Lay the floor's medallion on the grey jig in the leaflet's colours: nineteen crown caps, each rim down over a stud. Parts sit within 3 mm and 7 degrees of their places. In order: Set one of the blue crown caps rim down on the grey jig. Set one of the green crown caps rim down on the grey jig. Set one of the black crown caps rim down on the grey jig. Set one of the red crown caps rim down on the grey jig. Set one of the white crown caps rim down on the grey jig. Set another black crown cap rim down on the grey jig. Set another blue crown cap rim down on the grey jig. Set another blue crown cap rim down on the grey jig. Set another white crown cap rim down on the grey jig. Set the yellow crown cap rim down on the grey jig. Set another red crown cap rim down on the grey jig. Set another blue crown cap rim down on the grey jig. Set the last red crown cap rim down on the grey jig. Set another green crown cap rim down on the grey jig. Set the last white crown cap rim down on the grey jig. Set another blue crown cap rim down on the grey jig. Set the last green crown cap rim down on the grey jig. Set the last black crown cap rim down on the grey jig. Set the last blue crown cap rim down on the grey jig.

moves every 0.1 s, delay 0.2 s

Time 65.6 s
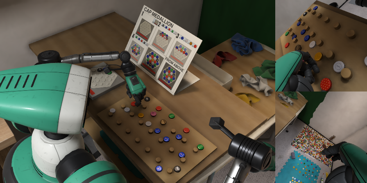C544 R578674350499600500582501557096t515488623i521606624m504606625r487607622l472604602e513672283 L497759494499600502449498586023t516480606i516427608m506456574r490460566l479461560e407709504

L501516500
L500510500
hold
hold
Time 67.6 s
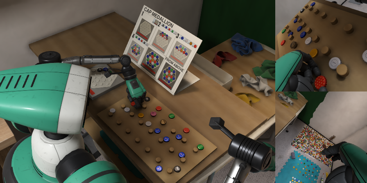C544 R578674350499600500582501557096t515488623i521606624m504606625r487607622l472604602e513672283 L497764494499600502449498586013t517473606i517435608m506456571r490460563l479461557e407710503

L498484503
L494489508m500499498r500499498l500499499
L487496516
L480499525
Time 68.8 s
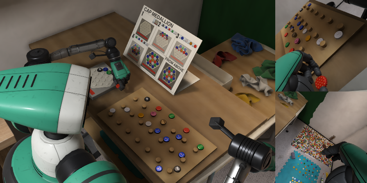C544 R578674350499600500582501557096t515488623i521606624m504606625r487607622l472604602e513672283 L477757519499600502449498586013t518473607i518435609m506455566r490459559l479460554e396705503

L470500538501500500500
L472500535
L476501529
L483501521
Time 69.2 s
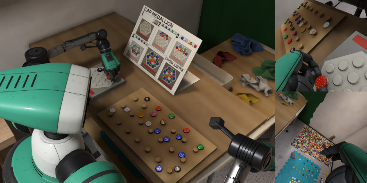C544 R578674351499600500582501557096t515488623i521606624m504606625r487607622l472604602e513672283 L464757536499600502449498586013t518473607i518435609m506455566r490459559l479460554e395704503

L490501513
hold
hold
L500500500
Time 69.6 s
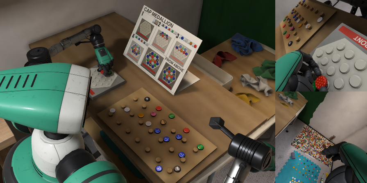C544 R578674351499600500582501557096t515488623i521606624m504606625r487607622l472604602e513672283 L457757545499600502449498586013t518473607i518435609m506455566r490459559l479460554e397704503

L500500500
hold
L500503499
L499505500
L499504500
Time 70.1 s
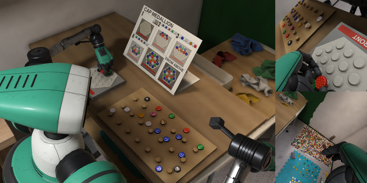C544 R578674351499600500582501557096t515488623i521606624m504606625r487607622l472604602e513672283 L456758545499600502449497586013t518473607i518435609m506455566r490459559l479460554e398704503

hold
hold
Lt499499499i500502498
L500500500t501500500i500501500
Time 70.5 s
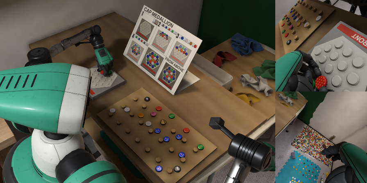C544 R578674350499600500582501557096t515488623i521606624m504606625r487607622l472604602e513672283 L456759545499600502449497586013t518473607i518435609m506455566r490459559l479460554e398705503

L500499500t500501500i500499500
Lt500502500i500498500
L500496500t500503500i500496500
L500493499t499507500i499492499m500501504r500500502l500500502
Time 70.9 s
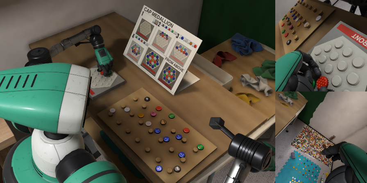C544 R578674351499600500582501557096t515488623i521606624m504606625r487607622l472604602e513672283 L456759545499600502449497586014t518474607i518434609m506455566r490459559l479460554e398705503

L501493493500499500500t499505500m500501505
L503497486500497500500m500500505
L506499477500496500500i500499500m500500504r500500502l500500502
L509500467500494500500
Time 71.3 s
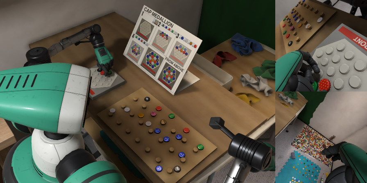C544 R578674351499600500582501557096t515488623i521606624m504606625r487607622l472604602e513672283 L456757544499600502449497586023t517480607i517427608m506456570r490459561l478460556e396704503

L511499458499493500500r500500502l500500502
L512500452499491500500r500500502
L514499450499491499500
L514500449500491499500r500500502l500501501
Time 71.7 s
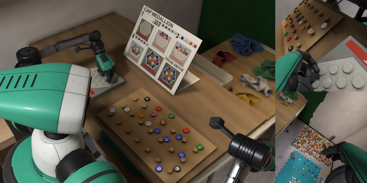C544 R578674351499600500582501557096t515488623i521606624m504606625r487607622l472604602e513672283 L460757532498600503442497582024t517480607i517426608m506456574r490459563l478460558e387702500

L514500449500491500500
L513500449499491500500
L514499449499491499500l501500501
L513499450499491499500
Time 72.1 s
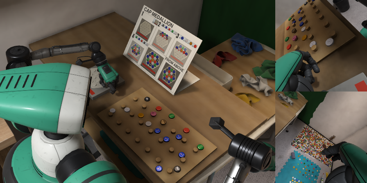C544 R578674350499600500582501557096t515488623i521606624m504606625r487607622l472604602e513672283 L465757512498600503432496574024t517480607i517426608m506456574r490459565l478461559e378698497

L512500455500492500500
L511501461500493500500
L508505471499495499500
L505509481499496499500
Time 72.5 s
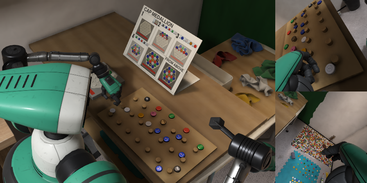C544 R578674350499600500582501557096t515488623i521606624m504606625r487607622l472604602e513672283 L471757490497600503423496564024t517480607i517426608m506456574r490459566l479461560e375696495

L502507491
L501503496
hold
hold
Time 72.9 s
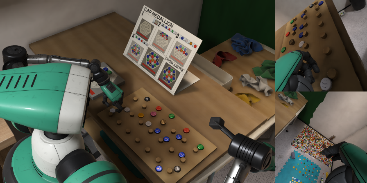C544 R578674351499600500582501557096t515488623i521606624m504606625r487607622l472604602e513672283 L473759483498600502420497560024t517480607i517426608m506456574r490459566l479461560e375697495

hold
L499506501
L499512501
L499512500
L499508500
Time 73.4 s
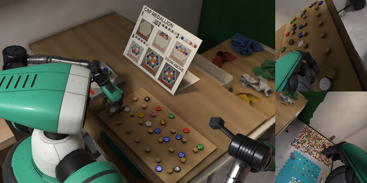C544 R578674350499600500582501557096t515488623i521606624m504606625r487607622l472604602e513672283 L473761483498600502420498560024t517480607i517426608m506456574r490459566l479461560e375697495

hold
L500501500
hold
hold
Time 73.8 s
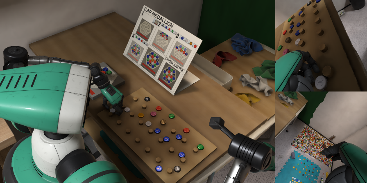C544 R578674350499600500582501557096t515488623i521606624m504606625r487607622l472604602e513672283 L473764483498600502420498560024t517480607i517426608m506456574r490459566l479461560e375697495

Lt500494500i500505500
hold
Li500505500
Li501505500
Li501505500
Lt501499500i501505500
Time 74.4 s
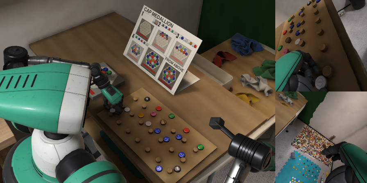C544 R578674351499600500582501557096t515488623i521606624m504606625r487607622l472604602e513672283 L473764483498600502420498560016t517475607i517431608m506456574r490459566l479461560e375698495

Lt501497500i501505500
Lt500500499i500501499
Lt500497498i500503498m500500498r500500498l500500498
Lm500500497r500500497
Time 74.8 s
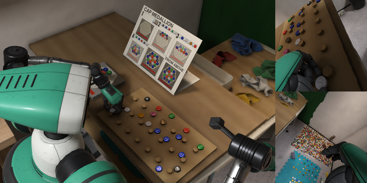C544 R578674350499600500582501557096t515488623i521606624m504606625r487607622l472604602e513672283 L473764483498600502420498560013t517474607i518436608m506456574r490459566l479461560e375698495

L500499500i500504499m500500497l500500497
L500496500m500500497r500500497
L500491500i501505498m500500497l500500498
L500485500m500500497r499500497l500500498
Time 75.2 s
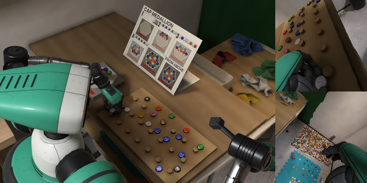C544 R578674351499600500582501557096t515488623i521606624m504606625r487607622l472604602e513672283 L473764483498600502420498560012t518473607i517435608m506456571r491459563l479460558e375698495

L499485503
L497490510m500500498r500499498l500499498
L495496521
L494498533
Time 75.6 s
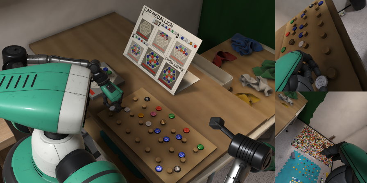C544 R578674350499600500582501557096t515488623i521606624m504606625r487607622l472604602e513672283 L473759483498600502420498560012t518473607i518435609m506456567r490460560l478460555e375696495

L492498542
L490497548
L490497551
L490498552
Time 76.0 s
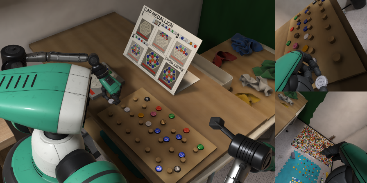C544 R578674350499600500582501557096t515488623i521606624m504606625r487607622l472604602e513672283 L470758495498600502420498560012t518473607i518435608m506456566r490459559l478459554e374696495

L490499551
L490500551
L490500549
L491500546
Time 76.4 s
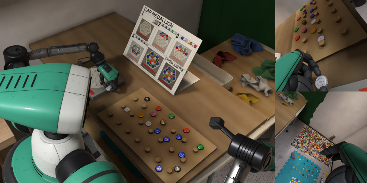C544 R578674350499600500582501557096t515488623i521606624m504606625r487607622l472604602e513672283 L466757516498600501420498560012t518473607i518435608m506456566r490459559l478459554e377698496

L492500539
L495501528
L497502516
L499501507
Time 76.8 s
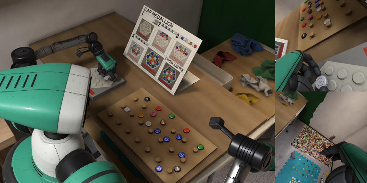C544 R578674351500600500582500557096t515488623i521606624m504606625r487607622l472604602e513672283 L463757535498600501420498560012t518473607i518435608m506456566r490459559l478459554e383702499

hold
Lt498498499
hold
hold
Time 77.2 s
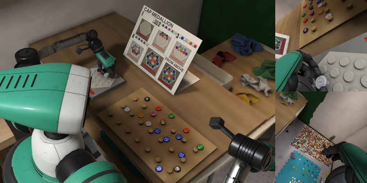C544 R578674351499600500582501557096t515488623i521606624m504606625r487607622l472604602e513672283 L462758539498600501420497560012t518473607i518435608m506456566r490459559l478459554e386703500

L499502500
L499504500
L499504500
hold
